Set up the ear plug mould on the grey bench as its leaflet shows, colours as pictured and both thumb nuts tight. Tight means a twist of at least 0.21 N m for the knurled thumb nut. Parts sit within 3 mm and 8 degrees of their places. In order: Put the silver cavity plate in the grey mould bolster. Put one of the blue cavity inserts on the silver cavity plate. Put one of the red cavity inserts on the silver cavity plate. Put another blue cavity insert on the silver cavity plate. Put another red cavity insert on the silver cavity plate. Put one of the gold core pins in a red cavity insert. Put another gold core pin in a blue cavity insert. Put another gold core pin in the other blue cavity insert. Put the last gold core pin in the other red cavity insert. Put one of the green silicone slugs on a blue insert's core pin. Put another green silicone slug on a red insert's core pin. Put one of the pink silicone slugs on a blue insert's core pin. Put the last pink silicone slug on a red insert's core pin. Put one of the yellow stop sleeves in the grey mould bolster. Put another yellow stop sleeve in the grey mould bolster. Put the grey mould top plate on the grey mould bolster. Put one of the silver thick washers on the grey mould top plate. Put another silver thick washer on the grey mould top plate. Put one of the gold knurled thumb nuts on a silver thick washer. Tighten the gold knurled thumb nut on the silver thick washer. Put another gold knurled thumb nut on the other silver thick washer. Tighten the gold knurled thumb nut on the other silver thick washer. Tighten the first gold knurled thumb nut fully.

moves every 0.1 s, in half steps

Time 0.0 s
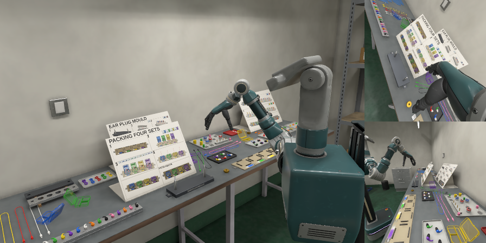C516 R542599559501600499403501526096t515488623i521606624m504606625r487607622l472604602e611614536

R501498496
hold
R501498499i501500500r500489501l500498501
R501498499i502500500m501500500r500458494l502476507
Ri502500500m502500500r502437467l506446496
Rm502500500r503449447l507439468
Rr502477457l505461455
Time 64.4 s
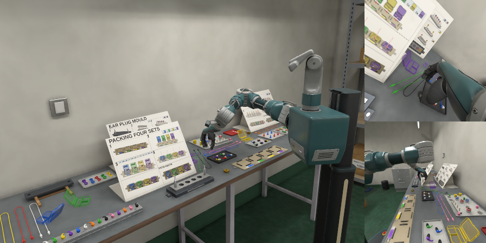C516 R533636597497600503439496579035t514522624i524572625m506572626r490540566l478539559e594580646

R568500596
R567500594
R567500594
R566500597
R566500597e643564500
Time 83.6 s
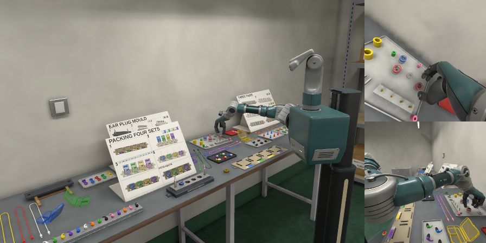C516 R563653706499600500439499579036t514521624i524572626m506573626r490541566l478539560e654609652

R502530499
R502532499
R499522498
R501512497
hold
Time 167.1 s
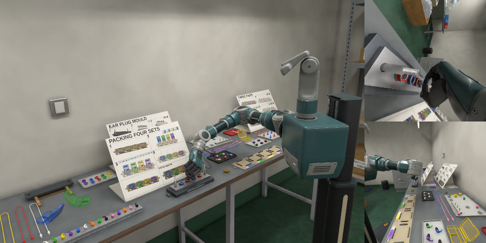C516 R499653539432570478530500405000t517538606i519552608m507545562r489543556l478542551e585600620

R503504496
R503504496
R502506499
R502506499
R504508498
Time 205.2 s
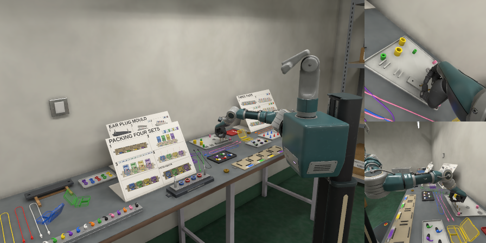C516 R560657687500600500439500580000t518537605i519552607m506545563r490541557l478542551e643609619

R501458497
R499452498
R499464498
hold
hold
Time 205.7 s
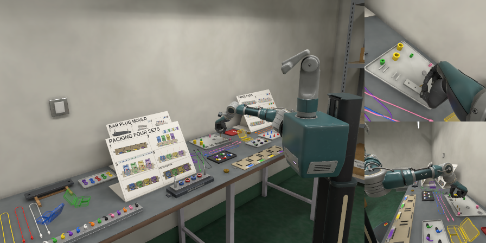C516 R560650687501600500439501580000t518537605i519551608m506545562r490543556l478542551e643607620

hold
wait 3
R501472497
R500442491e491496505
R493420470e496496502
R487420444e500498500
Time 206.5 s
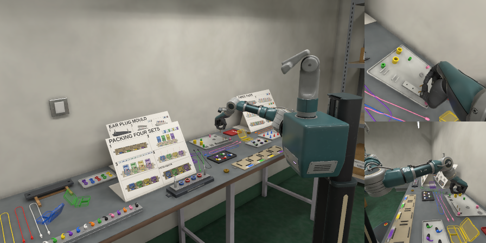C516 R559641685500600500439500580000t518537605i519551608m506545562r490543556l478542551e643607620

R478444414
R472474395
R468496383e509506495
R468500382
R467500380
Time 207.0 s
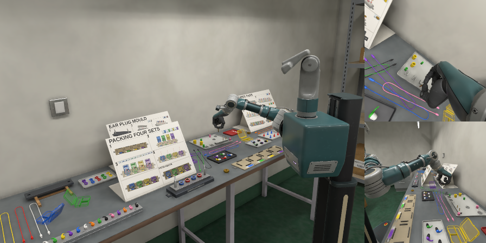C516 R552633659500600500439500580000t518537605i519551608m506545562r490543556l478542551e645607619

R467500380
R467500380e480496508
R468500382
R468498382
R468500382
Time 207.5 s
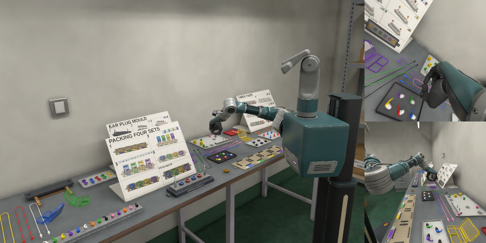C516 R545634629500600500439500580000t518537605i519551608m506545562r490543556l478542551e640604621

R467498380e443474521
R467498380500500500500e427470520
R468498382e418462520
R468500382
R468500382
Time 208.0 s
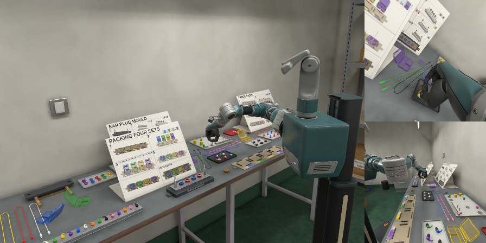C516 R536634599500600500440500580000t518537605i519551608m506545562r490543556l478542551e620595626

R468498382
R468498382e373440485
R468498382e364438469
R468496383e367438457
R470498382
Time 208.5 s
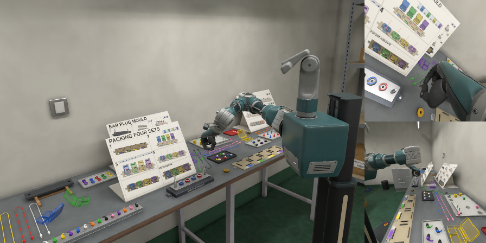C516 R528634570500600500439500580000t518537605i519551608m506545562r490543556l478542551e586579620

R468498382
R469498381
R469498381t500505499i501494496e390458406
R469498381e403448397
R468498382e418438385
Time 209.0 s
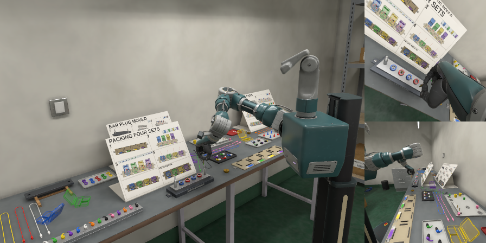C516 R520634540500600500440500580000t518537606i519551608m506545562r490543556l478542551e556568598

R465498385e430456388
R450498404499498503500e446480404
R434498435500498504500
R425498499499500507500
R425502555497500508500
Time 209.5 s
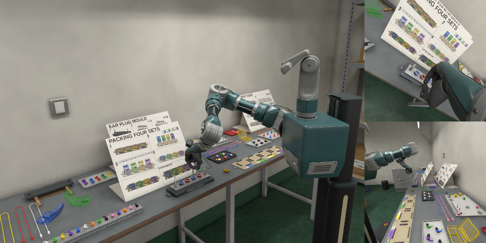C516 R506634520498600500439499579000t518537606i519551608m506545562r490543556l478542551e544563577

R435520583497500508500
R448542574
R469554543500500504500
R487552518
R499532503
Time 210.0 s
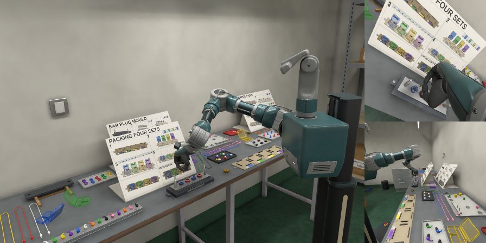C516 R494644535495600499439498579000t517537606i519551608m506545562r490543556l478542551e546570587

R503512501t501506497
hold
R504500498
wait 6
R502498499
hold
hold
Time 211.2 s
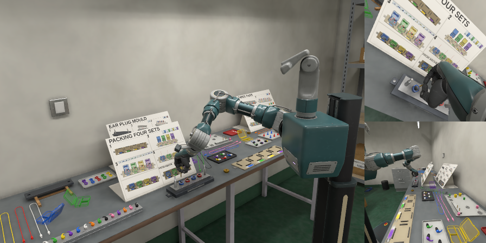C516 R494646535494600499439497579000t518537606i519551608m506545562r490543556l478542551e546571587

hold
R502516499
R503532501
R503538501
R502532499
R503522496
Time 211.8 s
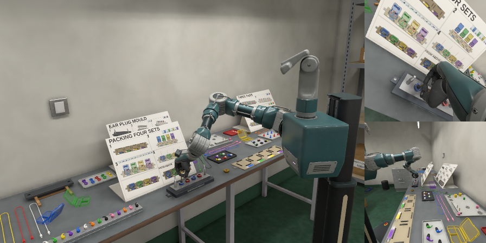C516 R494652535494600499439497579000t518537606i519551608m506545562r490543556l478542551e545575586

R504514498
R503506501
R501504502
R501504502
R503504501
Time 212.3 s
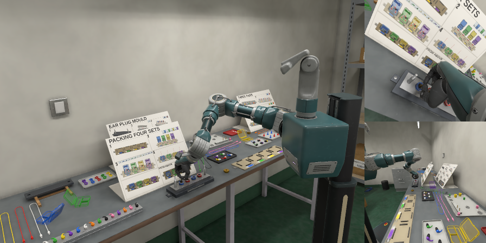C516 R494655536494600499439497579000t518537606i519551608m506545562r490543556l478542551e545576586

hold
R502500499
hold
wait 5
R503500496
R503502494
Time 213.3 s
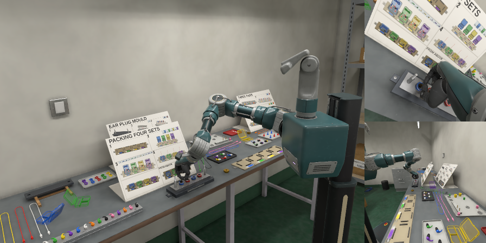C516 R494655536494600499439497580000t518537606i519551608m506545562r490543556l478542551e545576587

R503504494
R502504495
R503506496
R503506496
hold
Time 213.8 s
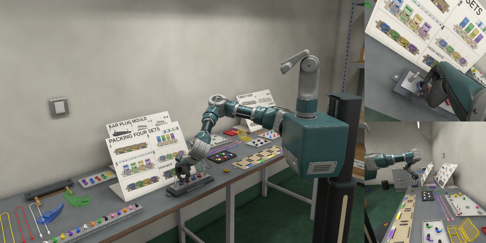C516 R495657535494600499439497579000t518537606i519551608m506545562r490543556l478542551e544577586

hold
hold
Rt501503498i501497498
Rt500501500i500499500
Rt500499500i500501500
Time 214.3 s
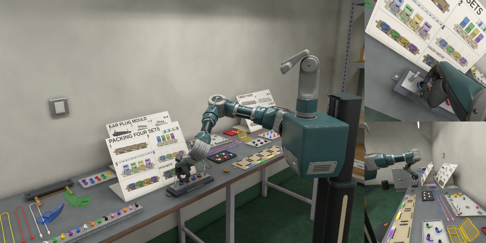C516 R495657535494600499439497579000t518537606i519552608m506545562r490543556l478542551e544578586

Rt500498500i500502500
Rt500497500i500502500
Rt500497500i499503500
Rt500493501i499509500m500499504r500499504l500499501
Rt500496500m500499506l501498505
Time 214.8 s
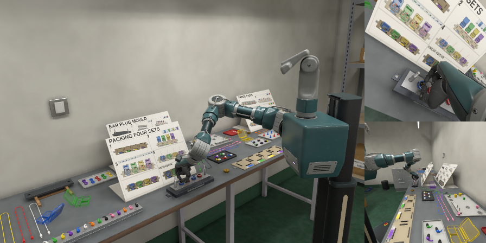C516 R495657535494600499439497579005t518531607i518559608m506545564r490542558l478541552e544578586

Rt500499500r500498507l500499504
Rm500500506l500499503
Rm500500505r500500503l500500502
Rm500499505r500500502
R502492499r500500502l500500502
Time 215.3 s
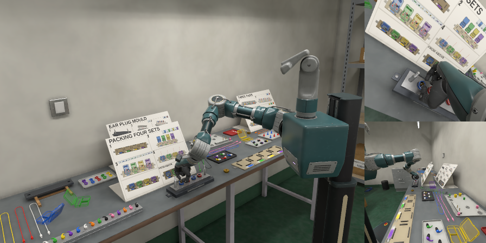C516 R495657535494600499439497579006t518532607i518563608m506544573r490541564l478540557e544577586

R502480499
R502468499m500500501l500500502
R504462498r500499501e506478503
R504468498l501500501
R503482496
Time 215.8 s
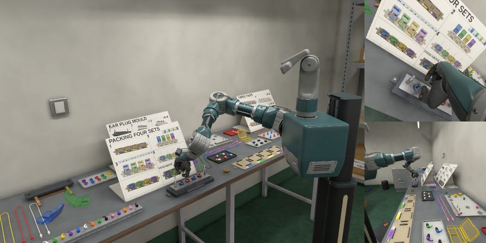C516 R495650535494600499439497579006t518532607i518563608m506543574r490540566l478540559e546574587

R501494497
hold
hold
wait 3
R504474495
R514450488
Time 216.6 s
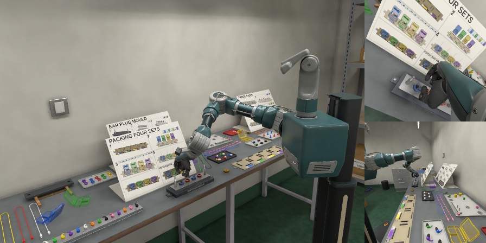C516 R495648535494600499439497579006t518532607i518563608m506543574r490540566l479540559e546573587

R541450470
R568470462e500480491
R577488505e522488525
R573496561e553496567
R565502604
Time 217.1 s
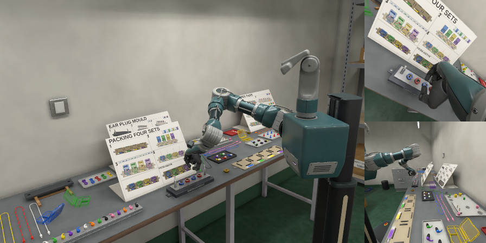C516 R509641536494600499439497579006t518532607i518563608m506543574r490540566l479540559e551569592

R560500611
R555500609
R553500606e617530590
R554500607e631542583
R555500609e648552576
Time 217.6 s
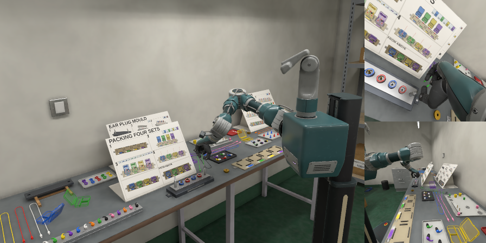C516 R522641564494600499439497579006t518532607i518563608m506543574r490540566l479540559e579576617

R555502609
R554500607
R552500608
R552500608500500500500
R553500610
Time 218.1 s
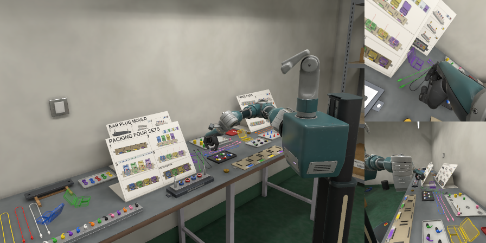C516 R535641593494600498439498579006t518532607i518563608m506543574r490540566l479540559e618596626

R555500609e635580470
R555500609e617570461
R555500609e602556458
R553500610e584542458
R553500610e570532461
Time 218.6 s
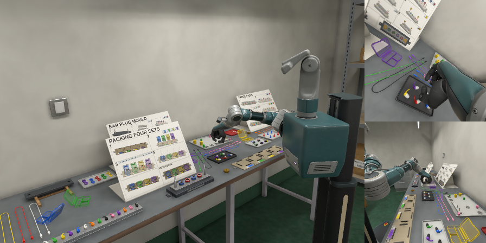C516 R548641621494600498439498579006t518532607i518563608m506543574r490540566l479540559e647612617

R552500608e557522466
R552500608e544516472
R550498609e529514478
R551500611e521508484
R551500611e513502491
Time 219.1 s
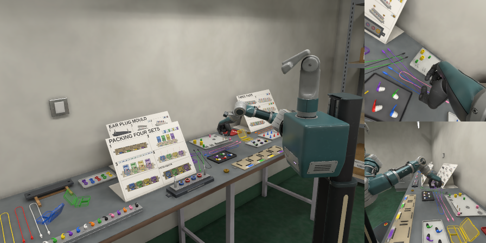C516 R561640650494600498439498579006t518532607i518563608m506543574r490540566l479540559e657616611

R552500608e505498497
R546500609502500499500e492496506
R536500612e478486518
R506500612502500495500e450476535
R480506605503500492500e431468545
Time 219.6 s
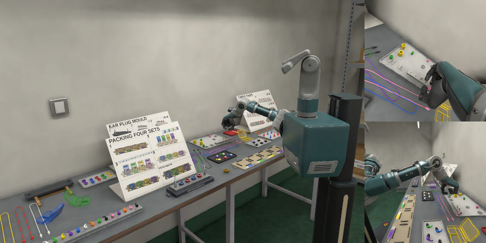C516 R571641679495600498439499579006t518532607i518563608m506543574r490540566l479540559e654613614

R464540578504500491500e435478536
R468574546503500494500e455492521
R482578518e477504508
R495562503
R497534495
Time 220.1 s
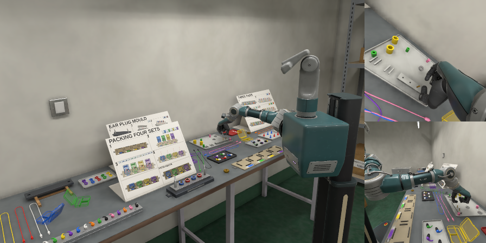C516 R566655691500600499439501579006t518532607i518563608m506543574r490540566l479540559e644611618

R498514496
hold
hold
hold
R500498496
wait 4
R501510497
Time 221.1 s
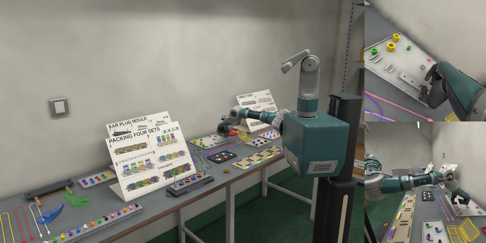C516 R565657691500600500439500579006t518532607i518563608m506543574r490540566l479540559e645611618

R500518496502500499500
R500522496
R500514496
R501508497
hold
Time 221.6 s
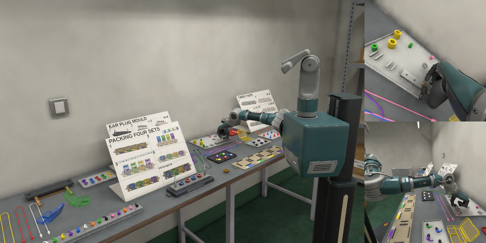C516 R565661691500600501439500579006t518532607i518563608m506543574r490540566l479540559e645612618

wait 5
R498498496
hold
hold
hold
R502498499
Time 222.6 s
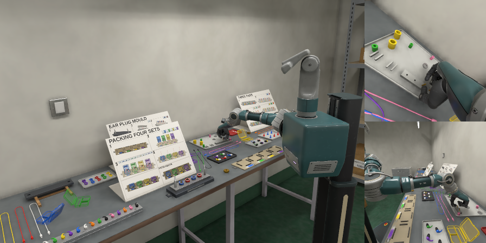C516 R565661691500600500439500579006t518532607i518563608m506543574r490540566l479540559e645612618

hold
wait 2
Rt500505500i500495500
hold
Ri500495500
Ri501494500
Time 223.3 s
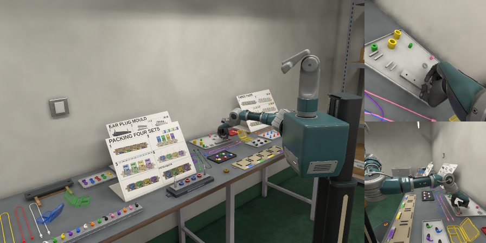C516 R565661691500600500439500579000t518536607i518558608m506543574r490540566l479540559e645612618

Ri501494500
Rt500501500i501494500
Rt500502500i500497499
Rt500500499
Rt501502497i501497497m500500498r500501498l500500499
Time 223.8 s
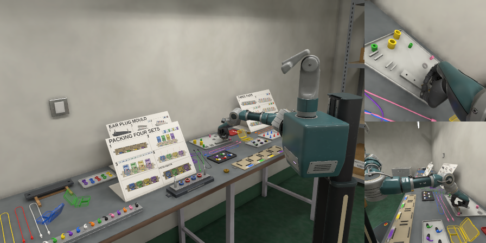C516 R565661691500600500439500579000t517537607i519553608m506543574r490540566l479540559e645612618

Rt501505496i501495496m500500497r500500497l500500497
Rm500500497r500500497
Rt500505498i501494497m500500497r500500497
Rm500500497r500500497l501501498
Rm500500497r500500497l501501498
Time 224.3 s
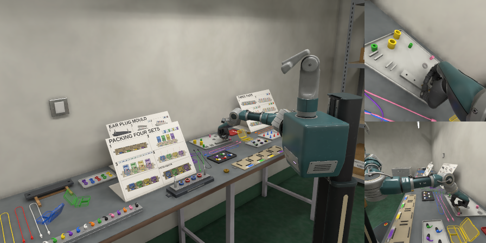C516 R565661691500600500439500579000t518537605i519552608m507544570r490540562l479540556e645612618

Rm500500497r500500497l501501498
R501498497m500500497r500500497l500500498
R501490497
R501480497m500500497r500501498l500500498
R500472496
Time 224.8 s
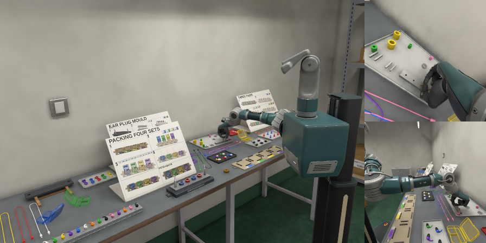C516 R566659691500600500439500579000t517537605i519552608m507544566r490540558l479541553e645611618

R500466496
R501456497t501506498m500501498r499501499l500501499e493498504
R500452500
R499466498
Ri501494496r500502499
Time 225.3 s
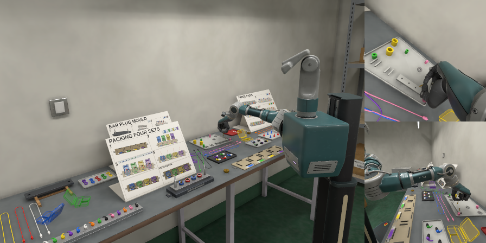C516 R565650691500600501439500579000t518537606i519551608m507545563r490542556l478542551e645610619

hold
hold
R501498497
hold
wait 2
R499474498
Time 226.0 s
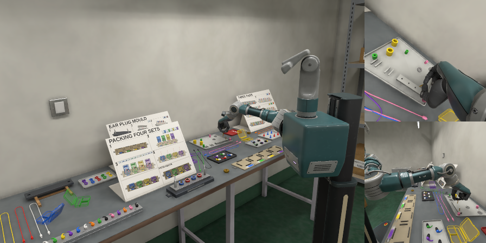C516 R566650691500600500439500579000t518537606i519551608m507545563r490543556l478542551e645610619

R499446494
R492422472
R486420447e499492503
R475444418e505504497
R468474399
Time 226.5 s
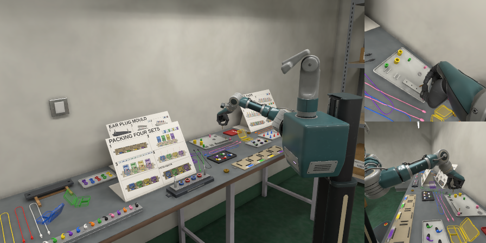C516 R562634679500600501439499579000t518537606i519551608m507545563r490543556l478542551e646608619

R464494388
R465498385e509502495
R465500385e502502499
R465498385e496500502
R465500385e488494506
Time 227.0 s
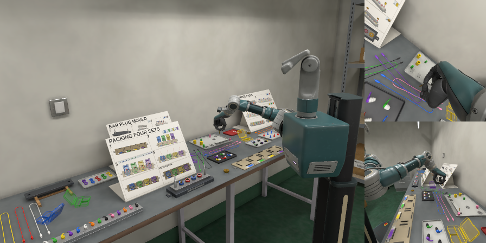C516 R553634650500600501439499579000t518537606i519551608m507545563r490543556l478542551e648609618

R462498384e480492510
R463500386e469488514
R463498386e462482518
R465498385499500498500e455476521
R465498385e442472523
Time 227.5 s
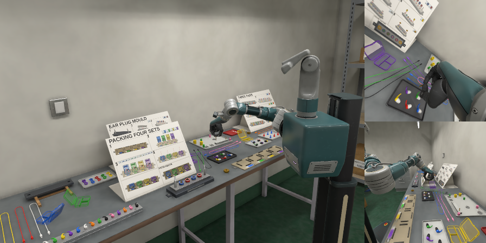C516 R544634622500600501439500579000t518537606i519551608m507545563r490543556l478542551e640605621

R465500385e431464523
R463500386e416460521
R464498388
R466498387
R466498387
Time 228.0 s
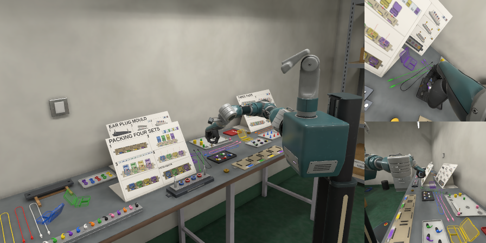C516 R536634593501600501439500579000t518537606i519551608m507545563r490543556l478542551e617594626

R465498385
R465498385500502500500
R465498385
R466498387e368446449
R466496387e375452437
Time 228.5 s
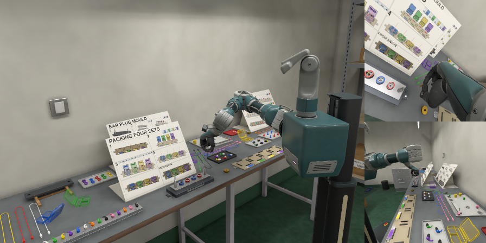C516 R526634564501600501440500580000t518537606i519551608m507545563r490543556l478542551e582578619

R468496386e381460427
R464498388e390468420
R449498407501498502500e410476423
R437502436e436488438
R439520487501500502500
